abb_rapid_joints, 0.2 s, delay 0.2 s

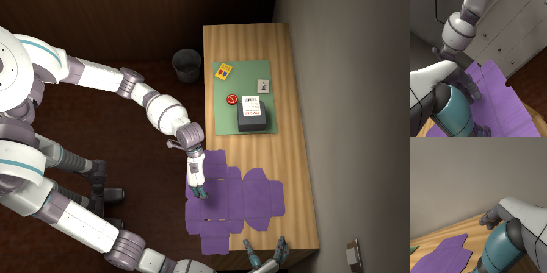R joints 60 21 10 35 88 -71 -27, 878 -349 829, 4 92 -39, 99 1 13, 119, tips 22 -14 152, 30 129 154, 6 131 155. L joints 52 19 -47 102 55 -67 -43, 638 -114 849, 26 -10 -96, 0 99 -11, 55, tips 21 -20 153, 29 -96 154, 6 -96 154. Torso joints 504. Base. Camera 687 -597 2393, -2 42 -91, 100 -2 -3
T_ROB_R: MoveAbsJ [60.2,21.0,10.1,35.2,88.5,-71.0,-27.4], vmax, fine, tool0;
T_ROB_R: g_MoveTo 119.0;
T_ROB_R: Set_thumb [21.6,-13.6,151.9];
T_ROB_R: Set_index [30.1,128.7,153.9];
T_ROB_R: Set_middle [5.8,130.5,154.7];
T_ROB_L: MoveAbsJ [52.3,19.2,-46.7,101.8,54.5,-66.8,-43.1], vmax, fine, tool0;
T_ROB_L: g_MoveTo 55.3;
T_ROB_L: Set_thumb [21.4,-20.4,152.9];
T_ROB_L: Set_index [29.4,-95.9,154.3];
T_ROB_L: Set_middle [5.7,-96.3,154.2];
Set_torso [503.8];
Set_base [0.0,0.0,0.0];

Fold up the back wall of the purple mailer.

T_ROB_R: MoveAbsJ [60.3,21.0,10.1,35.1,88.5,-71.0,-27.4], vmax, fine, tool0;
T_ROB_R: Set_thumb [21.8,-14.5,151.8];
T_ROB_R: Set_index [30.2,129.7,153.8];
T_ROB_R: Set_middle [5.8,130.8,154.2];
T_ROB_L: MoveAbsJ [50.9,17.8,-50.5,103.4,48.2,-68.0,-39.0], vmax, fine, tool0;
T_ROB_L: Set_thumb [21.5,-20.1,152.8];
T_ROB_L: Set_index [29.4,-96.1,154.3];
T_ROB_L: Set_middle [6.2,-96.1,154.2];
Set_base [0.0,-0.1,0.0];
